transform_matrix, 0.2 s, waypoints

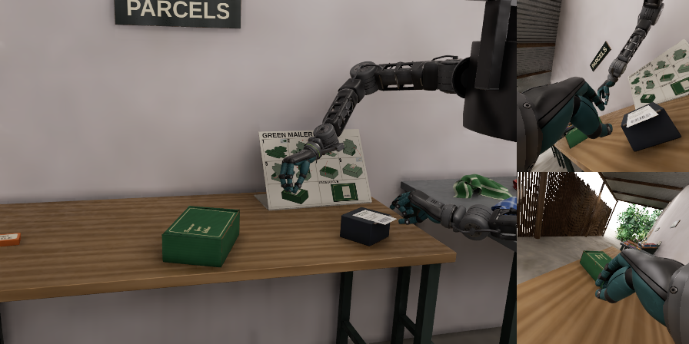R 595 -211 153, 26 30 -92, 91 23 34, 5, tips 15 37 125, 24 56 126, 6 59 125, -10 41 66. L 340 -2 127, 45 -66 -60, -43 43 -80, 18, tips 15 -24 124, 15 -70 125, 6 -44 74, -10 -40 66. Base. Camera 1072 1235 597, -24 -94 -25, -97 24 3
right matrix: -0.308 0.914 0.264 0.595 0.926 0.225 0.301 -0.211 0.216 0.338 -0.916 0.153; gripper: 0.005; thumb: 0.015 0.037 0.125; index: 0.024 0.056 0.126; middle: 0.006 0.059 0.125; ring: -0.010 0.041 0.066
left matrix: -0.783 -0.429 0.450 0.340 -0.615 0.427 -0.663 -0.002 0.092 -0.796 -0.598 0.127; gripper: 0.018; thumb: 0.015 -0.024 0.124; index: 0.015 -0.070 0.125; middle: 0.006 -0.044 0.074; ring: -0.010 -0.040 0.066
base: 0.000 0.000 0.000

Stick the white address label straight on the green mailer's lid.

right matrix: -0.302 0.896 0.327 0.622 0.932 0.206 0.298 -0.260 0.200 0.395 -0.897 0.153; gripper: 0.000; thumb: 0.015 0.042 0.125; index: 0.024 0.051 0.126; middle: 0.006 0.054 0.125; ring: -0.010 0.040 0.066
left matrix: -0.824 -0.311 0.474 0.299 -0.566 0.415 -0.712 -0.021 0.025 -0.855 -0.518 0.116; gripper: 0.020; thumb: 0.015 -0.023 0.124; index: 0.015 -0.072 0.125
